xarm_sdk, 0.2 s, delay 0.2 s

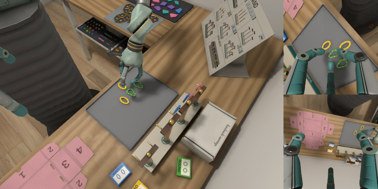R 452 22 436, 0 0 -100, 0 100 0, 142, tips 0 -82 147, 71 41 147, -71 41 147. L 324 332 94, 16 -42 -89, -98 -15 -10, 39, tips 0 28 147, 24 -14 147, -24 -14 147. Base. Camera 742 191 690, -46 23 -86, 50 87 -3
right.set_servo_cartesian([452.4, 22.5, 435.6, -179.9, -0.1, -180.0])
right.set_gripper_position(850)
right.move_thumb(0.0, -81.8, 146.7)
right.move_index(70.7, 40.8, 146.7)
right.move_middle(-70.7, 40.8, 146.7)
left.set_servo_cartesian([323.6, 332.0, 93.6, -173.4, -25.7, -84.0])
left.set_gripper_position(234)
left.move_thumb(0.0, 27.8, 146.7)
left.move_index(24.0, -13.6, 146.9)
left.move_middle(-23.6, -13.6, 146.8)
base.move(0.0, 0.0, 0.0)

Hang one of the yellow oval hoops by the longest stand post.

right.set_servo_cartesian([452.3, 22.8, 435.6, -179.9, -0.2, -180.0])
left.set_servo_cartesian([292.4, 321.9, 76.5, -176.9, -10.9, -96.6])
left.set_gripper_position(233)
left.move_index(23.8, -13.7, 146.9)
left.move_middle(-23.5, -13.5, 146.8)
base.move(0.1, -0.1, 0.0)
